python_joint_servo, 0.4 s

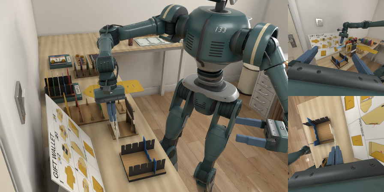R joints 80 34 -84 81 -92 73 -12, 561 -122 182, 12 28 -95, 85 -53 -4, 1. L joints 15 41 16 90 -60 85 -75, 469 318 315, 35 -93 -7, -92 -33 -19, 110. Torso joints 456. Base. Camera 1110 450 773, -67 -52 -53, -63 77 5
right.servo_j([1.394, 0.588, -1.459, 1.411, -1.614, 1.270, -0.205])
right.gripper.move(0.001)
left.servo_j([0.263, 0.716, 0.285, 1.578, -1.054, 1.486, -1.304])
left.gripper.move(0.110)
torso.move(0.456)
base.move(0.000, 0.000, 0.000)

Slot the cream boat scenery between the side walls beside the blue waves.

right.servo_j([1.423, 0.397, -1.526, 1.440, -1.704, 1.227, 0.043])
right.gripper.move(0.000)
